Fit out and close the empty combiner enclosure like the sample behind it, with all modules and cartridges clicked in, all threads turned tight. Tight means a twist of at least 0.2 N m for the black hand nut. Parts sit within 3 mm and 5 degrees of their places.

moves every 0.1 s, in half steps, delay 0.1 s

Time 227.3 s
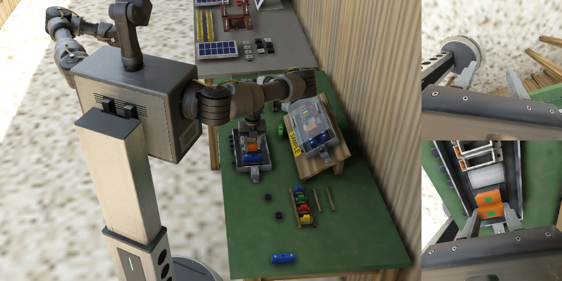C541 R525821600501600500600499503044e565721566 L392785654500600500557500582059e336694659

hold
R500506500
hold
hold
R502518501
R502530501
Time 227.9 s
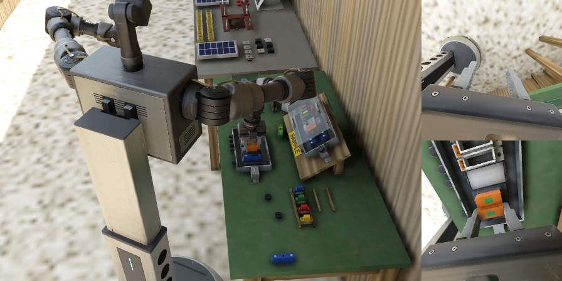C541 R525822600501600500600499504044e564721566 L392785654500600500557500582059e337694659

R502536501
R500534500
R502532501
hold
hold
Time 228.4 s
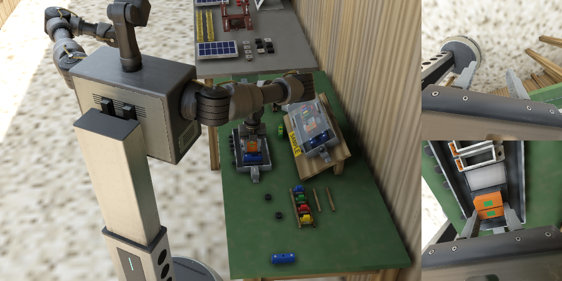C541 R525825600500600500600500503044e564724566 L392785654500600501558499582059e337694659

hold
R500514500
R500500500
R500496500
hold
